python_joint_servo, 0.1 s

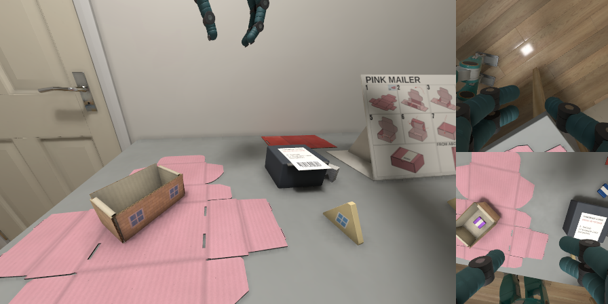R joints 125 89 -93 104 -62 95 -25, 417 -319 1130, -1 4 -100, -42 -91 -3, 55, tips 0 -37 145, 12 35 147, -12 36 146. L joints 85 90 -68 128 -81 84 71, 363 288 973, 0 0 -100, 97 23 0, 25, tips 0 22 145, 12 -20 146, -12 -21 147. Torso joints 467. Base. Head -45 25. Camera 173 -65 1049, 64 -64 -42, -71 -71 0
right.servo_j([2.180, 1.559, -1.620, 1.820, -1.088, 1.664, -0.437])
right.gripper.move(0.055)
right.move_thumb(0.000, -0.037, 0.145)
right.move_index(0.012, 0.035, 0.147)
right.move_middle(-0.012, 0.036, 0.146)
left.servo_j([1.476, 1.565, -1.178, 2.230, -1.418, 1.461, 1.239])
left.gripper.move(0.025)
left.move_thumb(0.000, 0.022, 0.145)
left.move_index(0.012, -0.020, 0.146)
left.move_middle(-0.012, -0.021, 0.147)
torso.move(0.467)
base.move(0.000, 0.000, 0.000)
head.move(-0.785, 0.438)

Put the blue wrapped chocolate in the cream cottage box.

right.servo_j([2.159, 1.665, -1.632, 1.790, -1.114, 1.707, -0.432])
right.move_index(0.012, 0.036, 0.147)
left.servo_j([1.473, 1.560, -1.182, 2.226, -1.422, 1.460, 1.238])
left.move_thumb(0.000, 0.022, 0.146)
torso.move(0.468)
